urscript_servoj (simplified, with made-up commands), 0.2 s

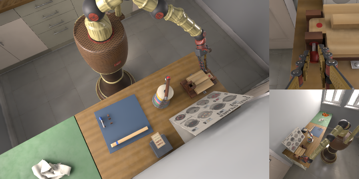R joints -56 58 58 15 121 -44 105, 615 576 53, 67 -8 -74, -11 -99 0, 17. Torso joints 438. Base. Camera 762 -248 1164, -29 21 -94, 60 80 -1
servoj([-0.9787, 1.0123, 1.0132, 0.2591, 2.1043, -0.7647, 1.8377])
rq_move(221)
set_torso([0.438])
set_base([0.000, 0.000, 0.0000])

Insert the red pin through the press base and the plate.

servoj([-0.9772, 1.0199, 1.0071, 0.2571, 2.1043, -0.7644, 1.8357])
rq_move(192)
set_base([0.000, 0.000, 0.0003])
